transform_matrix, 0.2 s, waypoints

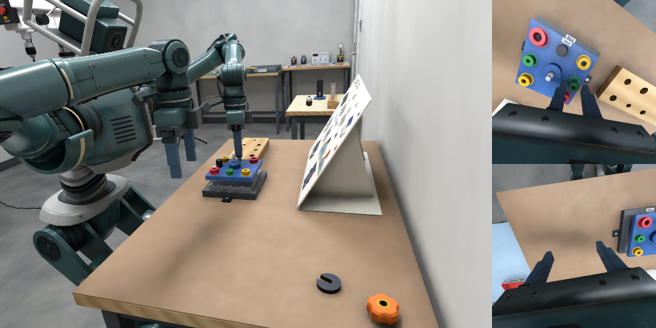R 359 -193 164, -1 0 -100, -10 99 0, 81. L 389 86 97, 0 -2 -100, -26 97 -2, 27. Base. Camera 658 -741 395, -27 89 -37, 96 26 -7
right matrix: -0.995 -0.103 -0.008 0.359 -0.103 0.995 -0.001 -0.193 0.008 0.000 -1.000 0.164; gripper: 0.081
left matrix: -0.965 -0.261 -0.001 0.389 -0.261 0.965 -0.022 0.086 0.007 -0.021 -1.000 0.097; gripper: 0.027
base: 0.000 0.000 0.000

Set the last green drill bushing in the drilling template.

left matrix: -0.966 -0.260 -0.002 0.389 -0.260 0.965 -0.033 0.086 0.010 -0.031 -0.999 0.107
